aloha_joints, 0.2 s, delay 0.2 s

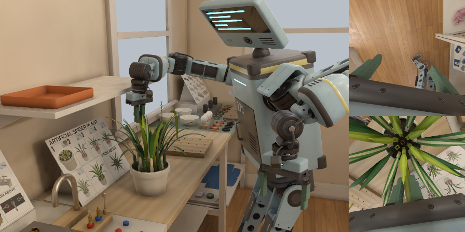R joints 114 18 -98 79 -82 91 -69, 525 -89 311, 6 -8 -100, 77 63 0, 15. L joints 55 133 -72 136 98 -57 45, 137 524 227, -1 2 -100, 63 -78 -2, 110. Torso joints 504. Base. Camera 517 1375 686, -9 -97 -24, -99 10 -2
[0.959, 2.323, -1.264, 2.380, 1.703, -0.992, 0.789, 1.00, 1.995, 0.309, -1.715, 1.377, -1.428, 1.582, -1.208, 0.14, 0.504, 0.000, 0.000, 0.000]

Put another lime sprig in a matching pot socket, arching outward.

[0.959, 2.323, -1.264, 2.381, 1.703, -0.992, 0.789, 1.00, 1.978, 0.316, -1.723, 1.386, -1.442, 1.565, -1.204, 0.08, 0.504, 0.000, 0.000, 0.000]
